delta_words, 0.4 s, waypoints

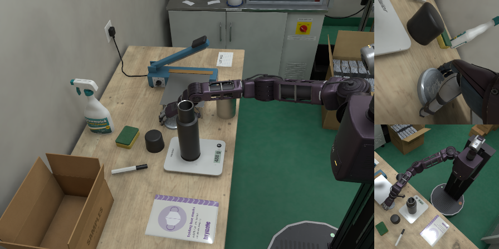R -129 1007 1015, -5 97 24, -99 -2 -11, 81, tips 12 -13 102, 18 91 103, 3 90 104, -10 89 102, -24 89 85. Camera 1916, -5 71 70, 100 7 0

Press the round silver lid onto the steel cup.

R down 1 close 9t501521505i500490504m500495502r500496500l500496502
